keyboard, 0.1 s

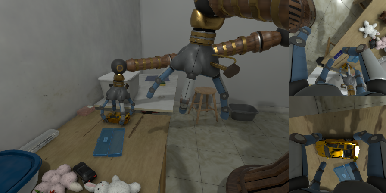R -174 387 759, -13 99 3, 43 8 -90, 139, tips 0 -79 179, 79 0 179, 0 79 179, -79 0 179. L 118 183 415, -14 98 13, -38 7 -92, 44, tips 0 31 178, 115 0 177, 0 -32 178, -116 0 177. Camera 433, -1 35 94, 100 4 0

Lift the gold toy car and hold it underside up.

L> x15
